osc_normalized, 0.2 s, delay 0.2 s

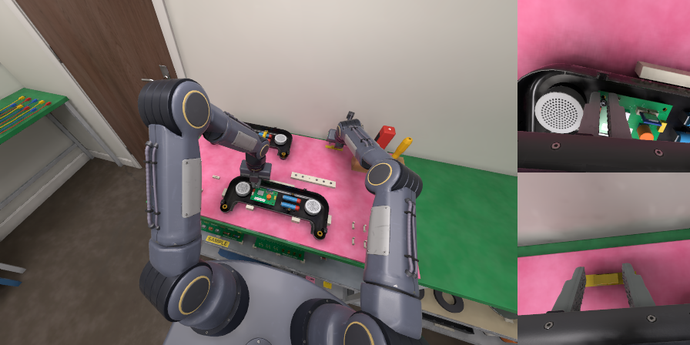R 811 -139 51, 57 -1 -82, -2 -100 0, 43. L 468 159 52, 0 0 -100, 12 -99 0, 8. Base. Camera 46 22 716, 58 17 -80, 29 -96 0

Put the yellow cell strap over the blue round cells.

[-0.006, 0.001, -0.034, 0.000, 0.000, 0.000, 0.23, 0.000, 0.004, -0.018, 0.000, 0.000, 0.000, 0.88, 0.000, 0.000, 0.000]
